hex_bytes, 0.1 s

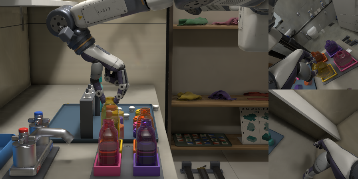R -28 -16 1771, 0 100 0, -99 0 17, 96, tips 15 -12 123, 21 106 124, 4 106 125, -13 107 122, -28 104 102. L -60 224 1031, 4 100 1, -100 4 0, 15, tips 15 -31 124, 24 -62 125, 6 -59 125, -10 -43 56, -21 -42 51. Base. Camera 377, 0 19 98, 100 0 0

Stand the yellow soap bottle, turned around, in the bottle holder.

8008008008008008000008008008008008008008008008008008008008008008007FF80086780A7F5804FF4800800800800800800800800800800800800800800800800800800
